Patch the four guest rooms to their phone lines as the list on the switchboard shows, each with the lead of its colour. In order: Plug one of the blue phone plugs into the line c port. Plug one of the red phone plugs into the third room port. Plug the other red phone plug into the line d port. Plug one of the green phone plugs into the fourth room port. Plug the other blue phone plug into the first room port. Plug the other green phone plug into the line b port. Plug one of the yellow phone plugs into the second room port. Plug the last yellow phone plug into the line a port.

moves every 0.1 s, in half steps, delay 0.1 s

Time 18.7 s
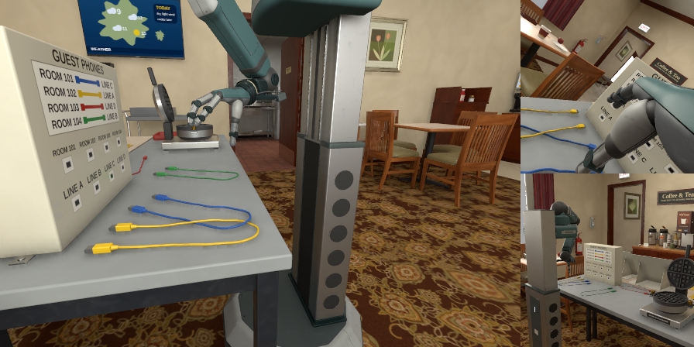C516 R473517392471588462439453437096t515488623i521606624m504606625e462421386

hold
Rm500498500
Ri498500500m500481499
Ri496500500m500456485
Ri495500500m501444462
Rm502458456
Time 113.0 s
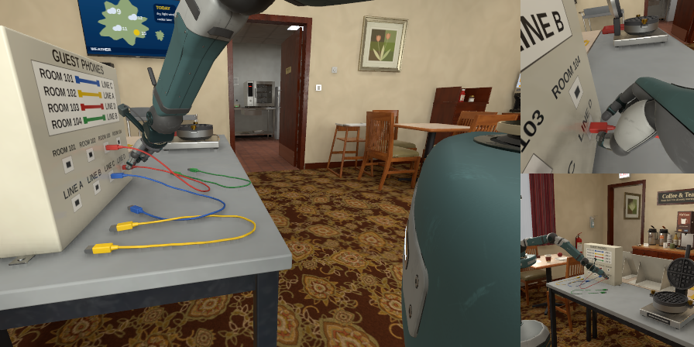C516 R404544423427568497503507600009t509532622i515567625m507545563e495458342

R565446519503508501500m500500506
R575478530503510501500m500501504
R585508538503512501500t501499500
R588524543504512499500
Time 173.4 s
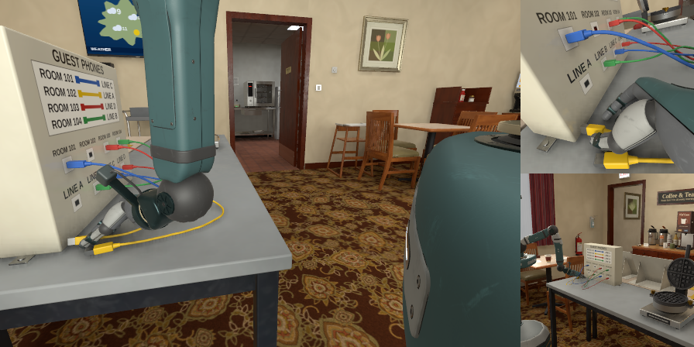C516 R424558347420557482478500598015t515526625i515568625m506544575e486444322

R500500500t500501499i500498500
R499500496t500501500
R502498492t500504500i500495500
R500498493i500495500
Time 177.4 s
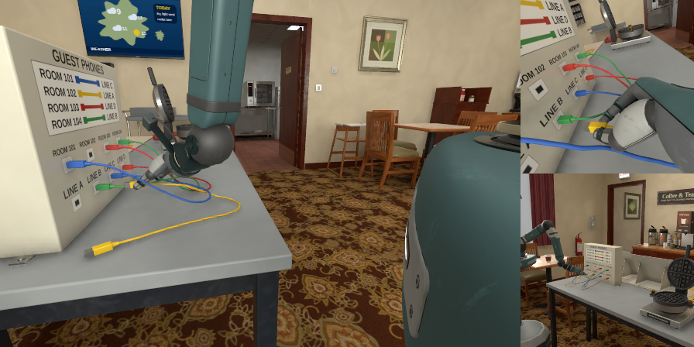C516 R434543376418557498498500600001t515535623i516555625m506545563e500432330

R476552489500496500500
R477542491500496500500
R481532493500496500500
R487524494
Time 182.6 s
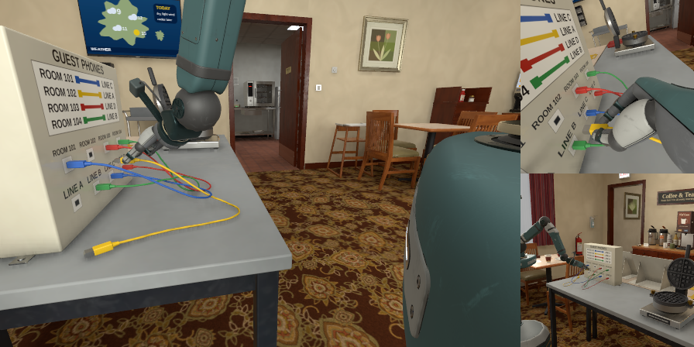C516 R427528381418557498498500600003t516532624i516555625m507545563e505424326

R455488501500494500500
R465500497
R479502497
R492502498501498502500
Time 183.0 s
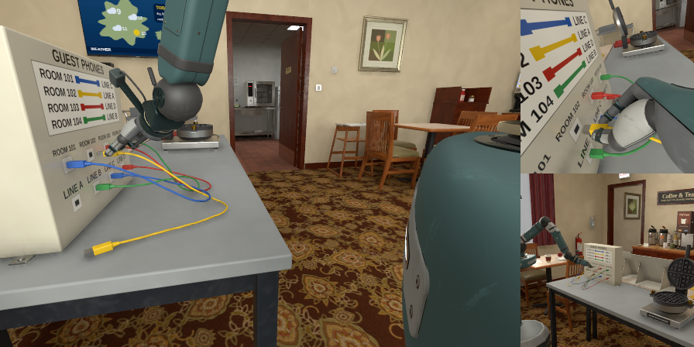C516 R419525381418557495494501600003t516532624i516555625m507545563e503424324

hold
R502500499500500500500
hold
R497500502501498497500
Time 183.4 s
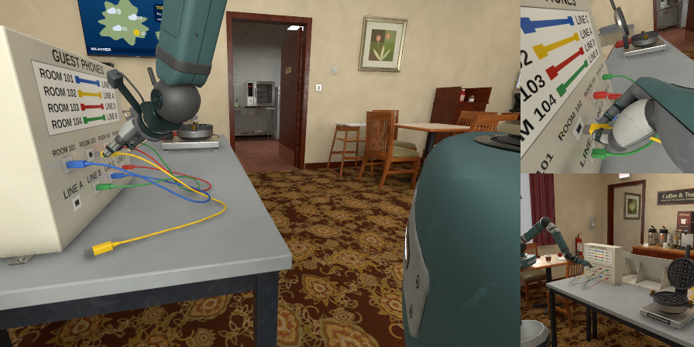C516 R418526381418557495494500600003t516532624i516555625m507545563e503425324

R491500504501498494500
R489500505501498494500
R492498503501498497500
R496500501
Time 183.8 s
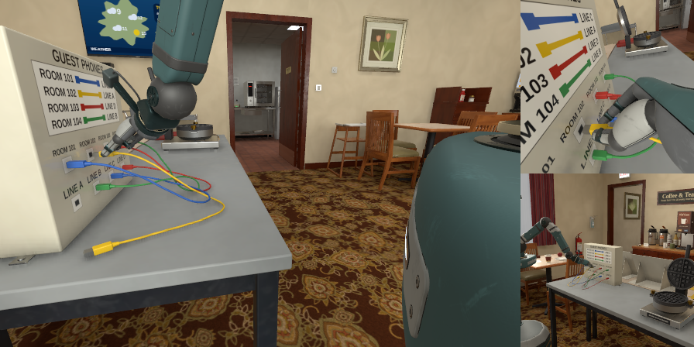C516 R416526381420560494492500600003t516532624i516555625m507545563e502425324

R494498499
R494500499
R494500499
R494500499
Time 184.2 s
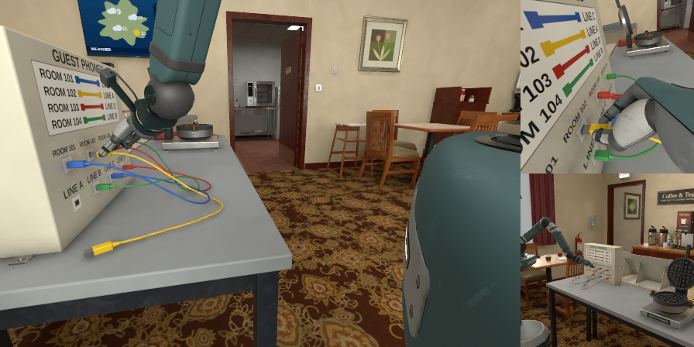C516 R415526381420560494492500600003t516532624i516555625m507545563e502425324

R494498499500500500500
hold
R497500499497502502500
R498502497496504505500
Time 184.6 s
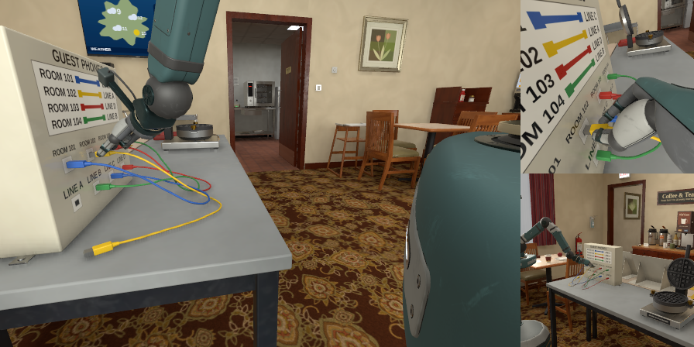C516 R415526381420559493492500600003t515532624i516555625m507545563e502426324

R498502497496504508500
R498502497492506510500
R497502495490506511500
R495502496494504509500
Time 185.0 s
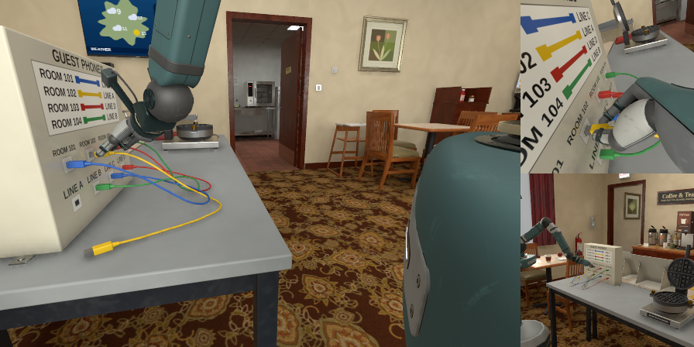C516 R415526381416554493495505600002t515532624i516555626m507545563e501426324

hold
hold
hold
R491502497t505534484i507466480
R486502493500498500500t506536482i508464478
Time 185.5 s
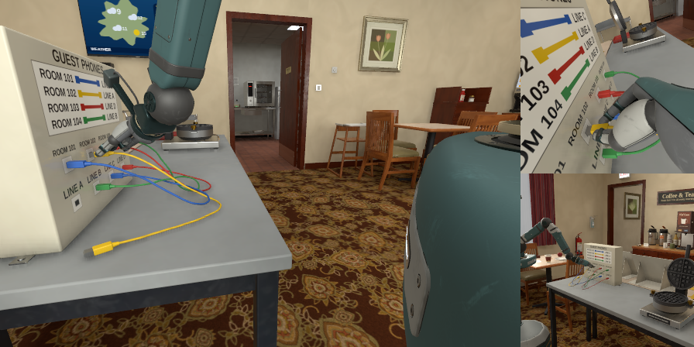C516 R414526380415552494497507600002t514533624i516555626m507545563e501427324

R480500492t506537482
R477500491500498500500i508463478
R475502490500496500500
R472502490
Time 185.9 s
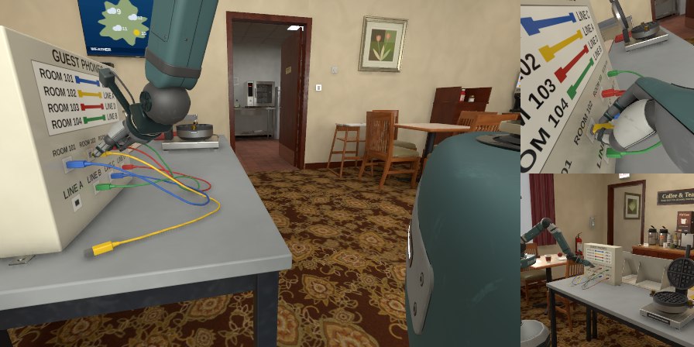C516 R412525380415552493495507600001t512535623i516556626m507545563e500427324

R475504490
hold
hold
R493504497t509531485i508462478
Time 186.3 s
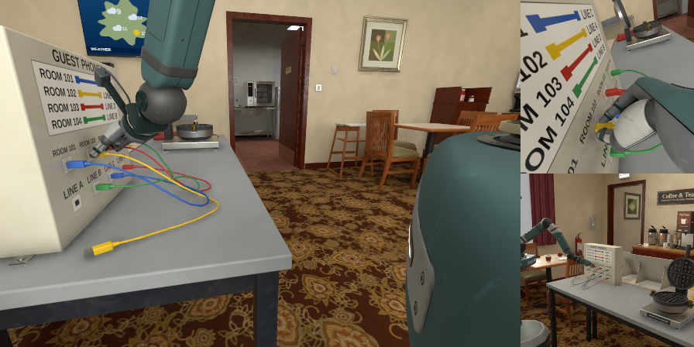C516 R411525379415552492495507600000t510537623i516557626m507545563e499428324

R499504498501500502500t506523491i505471487
R499504498t502508498i502490497
R499504498500500500500t500499500i500501500
Rt500497500i499503500
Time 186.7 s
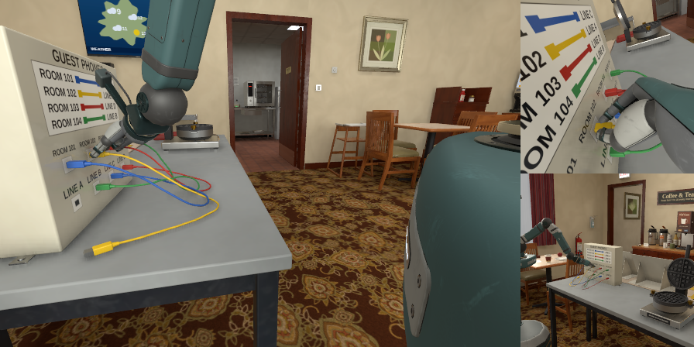C516 R411525379414551492495506600001t511536623i517558627m507545563e499427324

Rt500495500i499504499
R498502501t502490501i499508498m500499505
R501500502t503493501i499508498m500499504
Rt503497501i499504499m500499508
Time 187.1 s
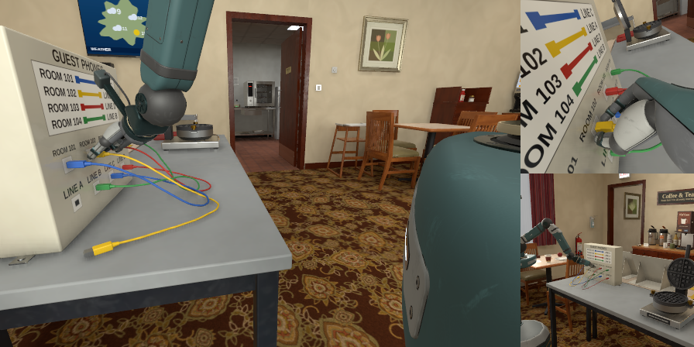C516 R411526379415551492495507600010t512529623i516565626m507544565e499428324

Rt503500501m500500504
Rt503501501i500498501m499501504
R499500498m499500502
Rt503501500i500498500m500500502
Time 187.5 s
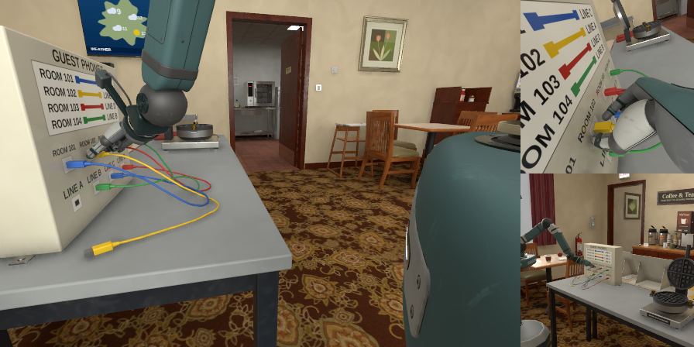C516 R411526379415551492495507600013t513527624i515567626m506544571e499428324

Rm500500502
R501494502t504500500m500500502
R519474504500502500500m500500502
R538452504500504500500
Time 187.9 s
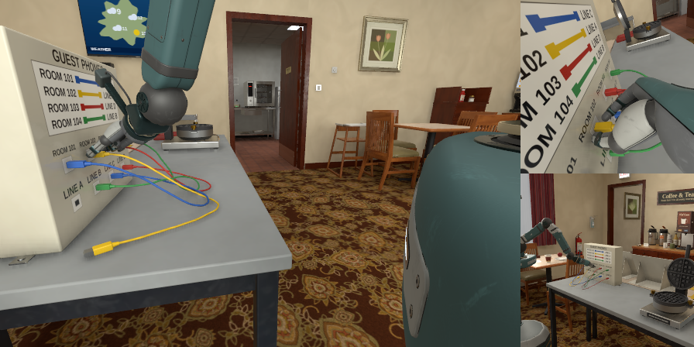C516 R412525379415551492495506600011t515528624i515566625m506544573e500427324

R554442491500504500500t500499500m500500501
R557446474t498499500i500501500
R561470455502500499500
R565494438503498501500t499494500i500506500
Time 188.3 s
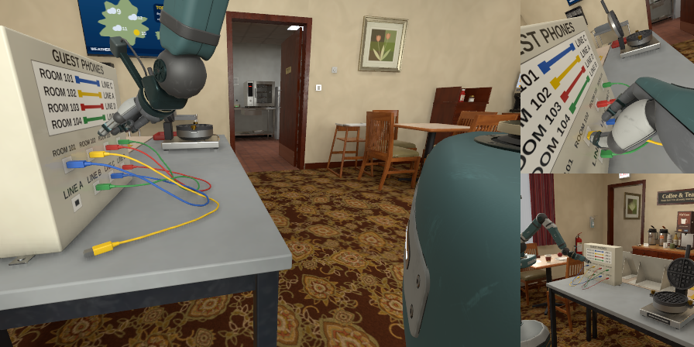C516 R423514376414551495498506600012t516528624i515566625m506544574e509417319

R565508428504496499500i500505500
R564512427503494498500
R563518425503494498500
R560526427503494501500
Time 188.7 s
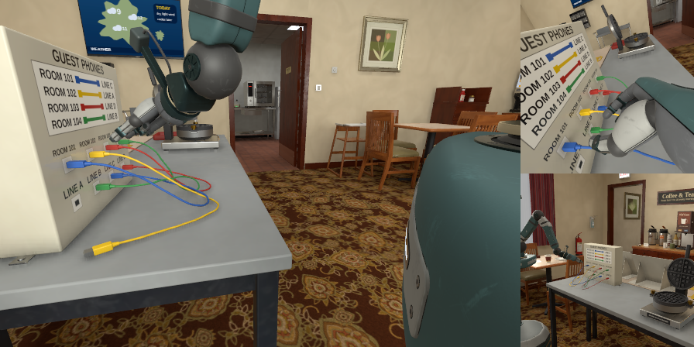C516 R436515363415552494495504600020t515522624i515571625m506544574e515410313

R554542436503494501500
R546562446502494499500
R535580458502496499500
R524588470
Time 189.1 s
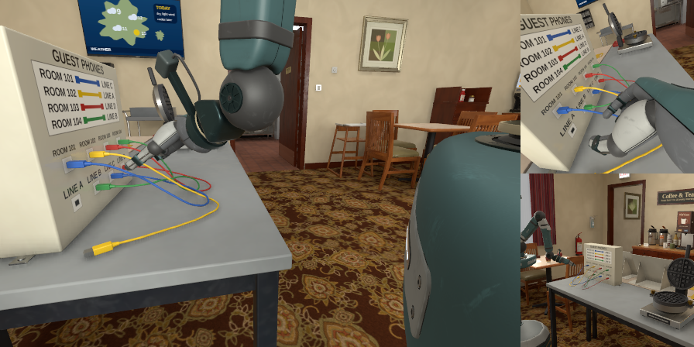C516 R450526348415553492491501600020t515522624i515571625m506544574e512412314

R520588475500498500500
R516580477502498499500
R513564484
R510546489
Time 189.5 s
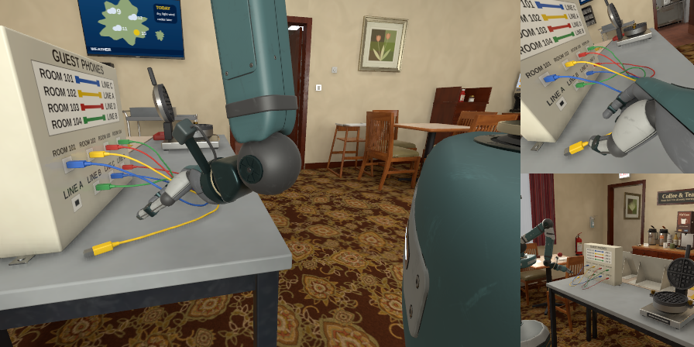C516 R454544343416553491489500599020t515522624i515571625m506544574e498429323

R506524494500500500500
hold
hold
hold
hold
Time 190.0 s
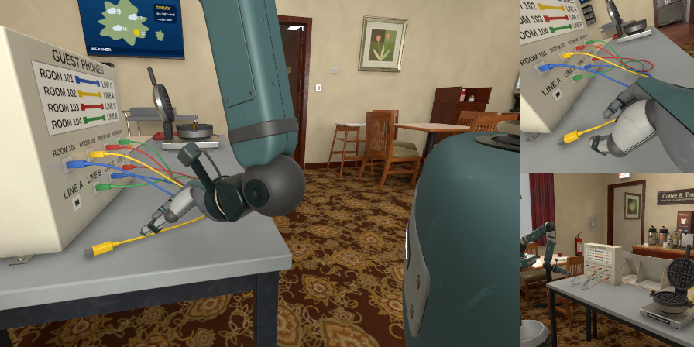C516 R455548342416553491489500599020t515522624i515571625m506544574e494436325

R470502498500496500500t500499500i500501500
R440506496500490500500
R425508494500490500500
R426510493500490500500
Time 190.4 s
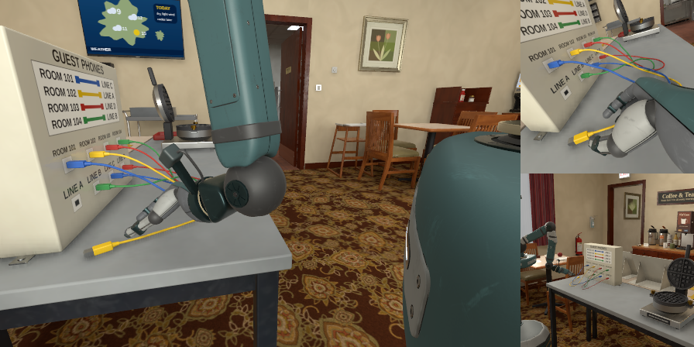C516 R446549341416553487485500599021t515521624i515572625m506544574e492436323

R441526493500492500500
R459540496500494500500
R476540496
R492532498
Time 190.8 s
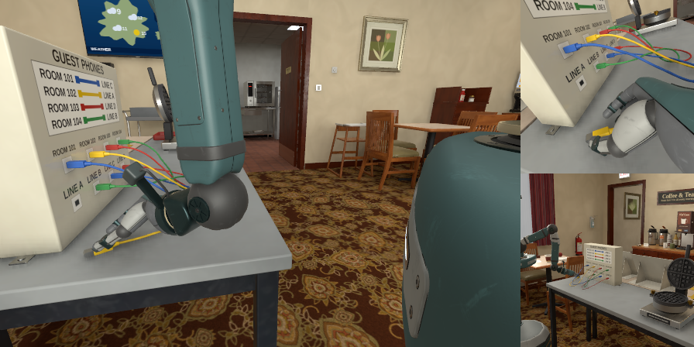C516 R435555340417553482479500598022t515521624i515572625m506544574e487441321

R499518498
R500506500
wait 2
Rt499505500i499495500
hold
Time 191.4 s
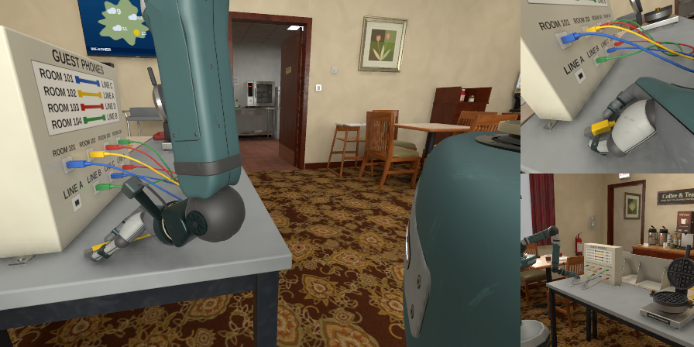C516 R434559340417552482479500598022t516521624i516572625m506544574e485445322

hold
Rt499504500i500494500
Rt499504500i500494500
Rt499504500i500494500
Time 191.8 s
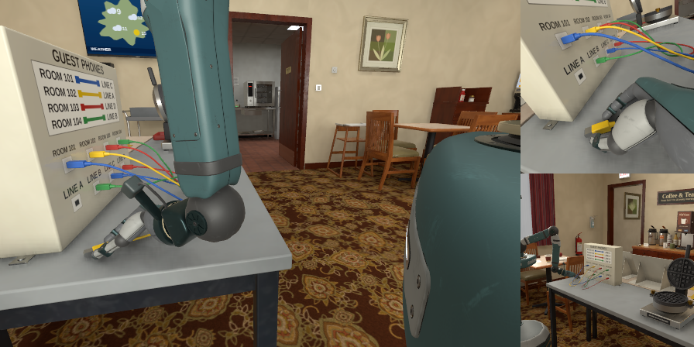C516 R434558340417552482479500598015t516526624i515568626m506544574e485445322

Rt499504500i500493500
Rt499504500i500493500
Rt499504500i500492500
Rt499505500i501492499
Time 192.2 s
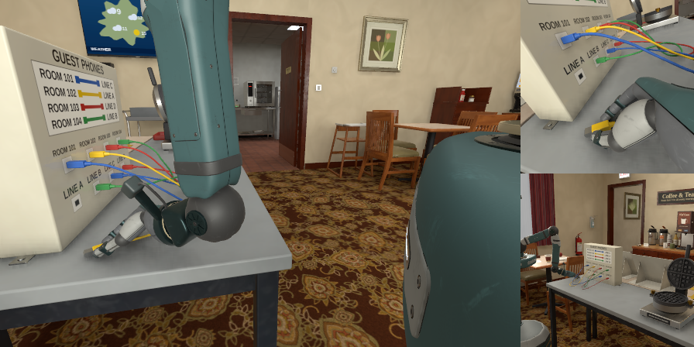C516 R434558340417552482479500598007t516530625i516562626m506544574e485445322

Rt500504499i501493498
Rt501514495i503485494m500500498
Rt501523491i504477490m500500497
Rt501527489i504475488m500500497
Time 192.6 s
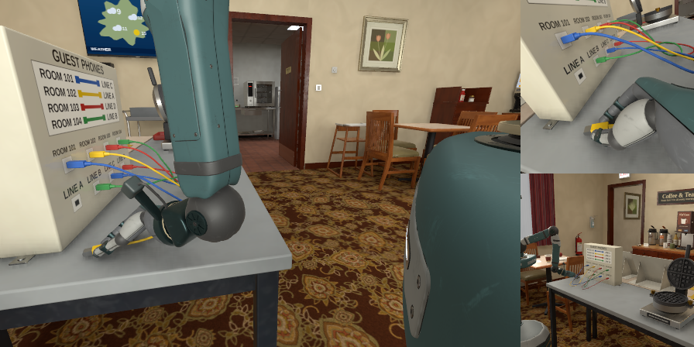C516 R434559340417553482479500598003t517532625i516557626m506544574e485445322

Rt501525490i504477489m500500497
R502482503t500517494i502484493m500500497
R504454507500502500500t499512496i501489496m500500497
R497440521500504500500m500500497
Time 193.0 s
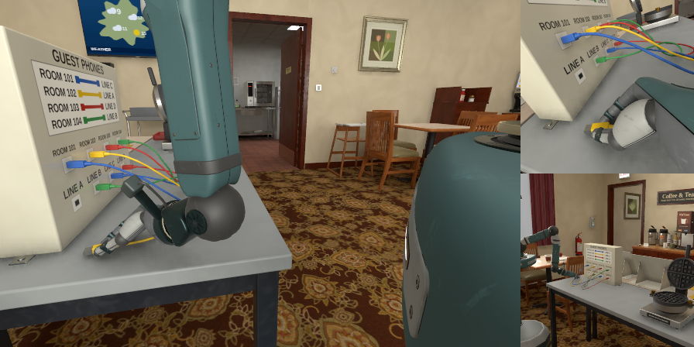C516 R434558340417553482479500598002t516533624i516556625m506544570e486444321

R486442540500506500500i502488496m500500497
R475458552500506500500m500500497
R468476557500506500500
R466490554500506500500t501512497m500500497
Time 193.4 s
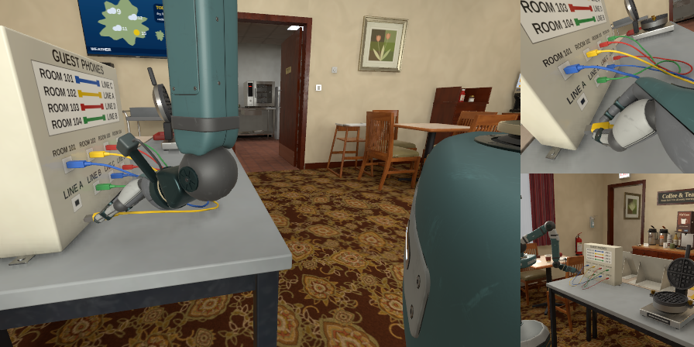C516 R431546347416553485483500599002t516533624i516557626m506544566e492434321

R469496544
R474500536500504500500i502487496m500501498
R478502531i502487495
R484504523t500513496
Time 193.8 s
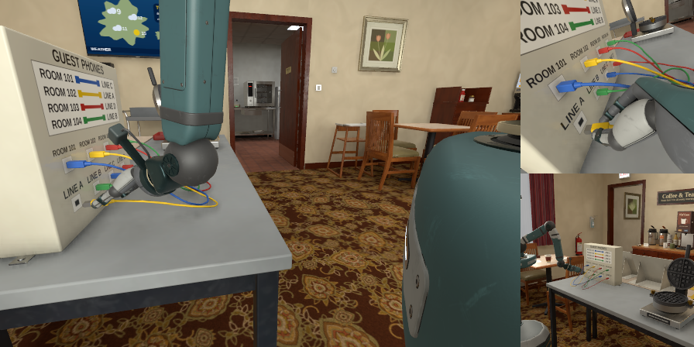C516 R424545357416553488486500599003t516532624i516557626m507544563e493434323

Ri502486495
hold
hold
R500498500
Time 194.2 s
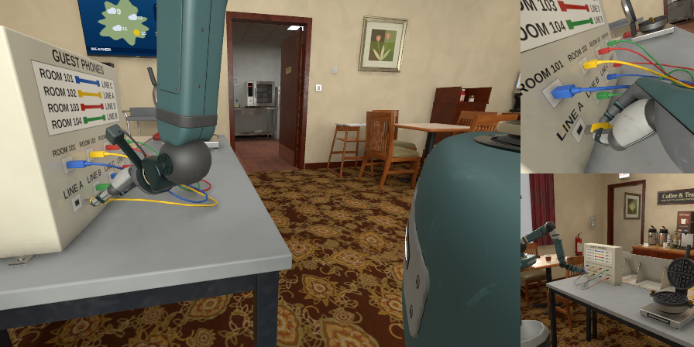C516 R422545360416553489487500599003t516532625i516556626m506545563e493436324

R494498499502498499500
R489500498
R487500499502498499500
R489500498
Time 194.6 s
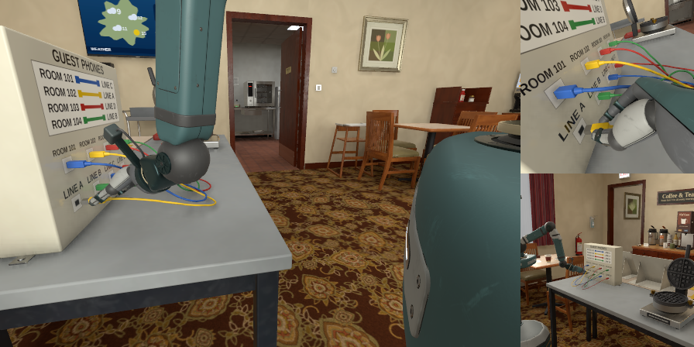C516 R421545360416553488486500599003t516532625i516556626m506545563e492436324

R492498498500498500500
R493498500
R494500499
R496500498
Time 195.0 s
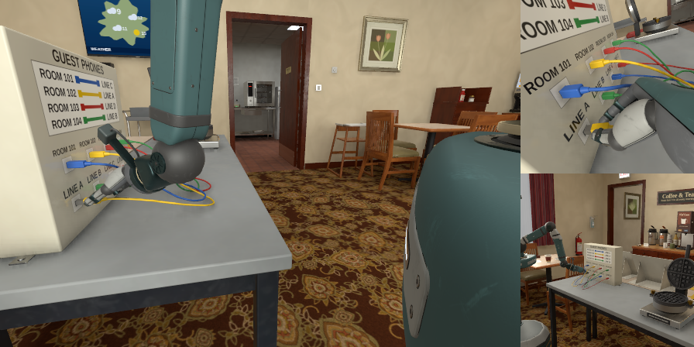C516 R419545360416553487485499599003t516532625i516556626m507545563e492436323

R497500499498500501500
R496500498t501516495i503484494
R498500497494502502500t501518494i503482493
R498500497492502503500t502521493i504479491
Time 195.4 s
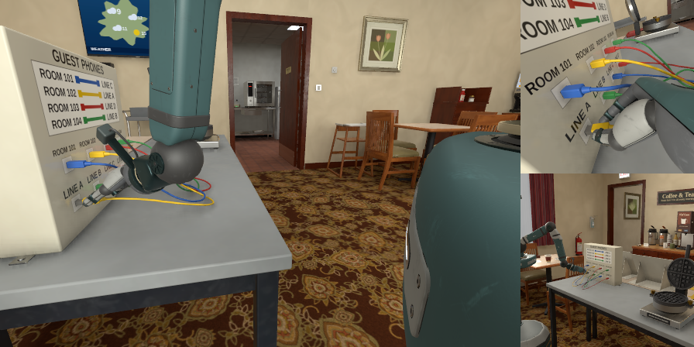C516 R419545359416553487485500599003t515532624i516556626m506545563e492436323

R497502495492502503500t502523492i504477490
R497502492492502503500t503525490i505474488
R497500495494502502500t503526489i505473487
hold
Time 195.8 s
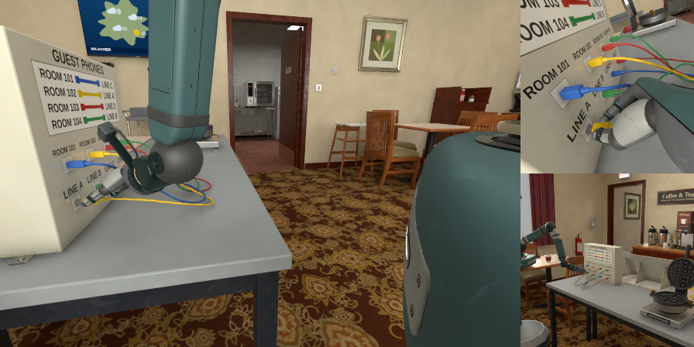C516 R419545359415550486487506599002t515534624i517557626m506545563e492436323

hold
hold
R498500494t504534484i507464480
R499500491t505536482i508462478
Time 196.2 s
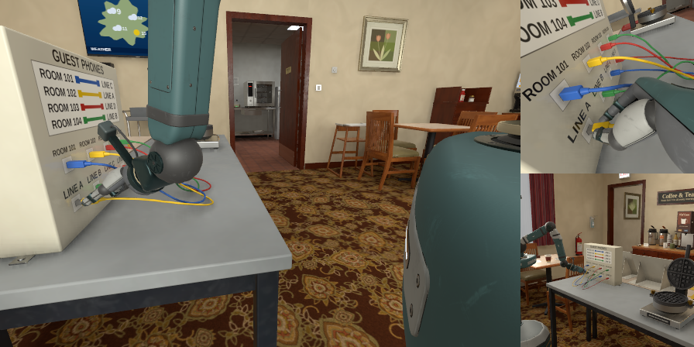C516 R419545359414550486488507599002t515534624i516557626m506545563e492436323

R495500489500498500500t505537482
R488502489t505537481
R482502488500496500500
R478500488t505537481i509460477
